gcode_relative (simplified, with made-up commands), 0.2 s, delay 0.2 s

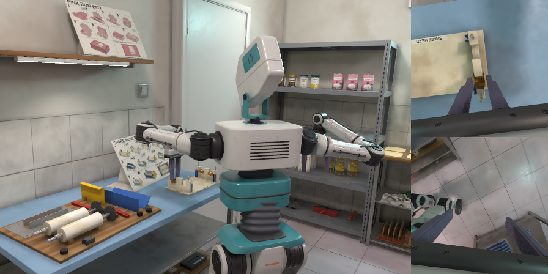R 220 -439 172, 0 0 -100, 0 -100 0, 128. L 537 224 74, 0 0 -100, -59 81 0, 33. Base. Camera -1148 631 635, 93 -32 -19, -32 -95 3

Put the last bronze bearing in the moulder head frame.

T2 G91 G1 X-16.2 Y20.1 Z16.3 A0.0 B0.0 C-0.5 S33.2
